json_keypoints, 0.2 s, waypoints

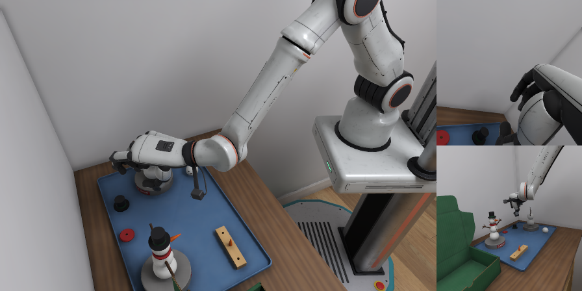R 760 173 176, 53 -16 -84, 82 -15 55, 30, tips 23 31 156, 23 102 158, 9 63 105, -14 57 93, -30 56 85. Base. Camera 544 743 814, -2 -74 -67, -100 2 1
{"arm": {"points": [696.6, 191.3, 276.0, 739.0, 176.3, 162.0, 780.6, 168.8, 189.6], "thumb": [23.0, 30.6, 156.3], "index": [23.1, 102.1, 158.0], "middle": [9.2, 62.5, 105.2], "ring": [-13.8, 57.1, 93.3], "little": [-30.1, 55.7, 84.6]}, "base": [0.0, 0.0, 0.000]}

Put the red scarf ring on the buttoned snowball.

{"arm": {"points": [710.9, 175.0, 248.4, 748.0, 181.7, 131.8, 787.3, 160.2, 153.8], "thumb": [22.8, 30.5, 156.3], "index": [22.4, 102.3, 157.6], "middle": [9.2, 62.4, 105.2], "ring": [-13.8, 57.1, 93.4], "little": [-29.8, 55.8, 84.6]}, "base": [-0.1, 0.1, 0.000]}
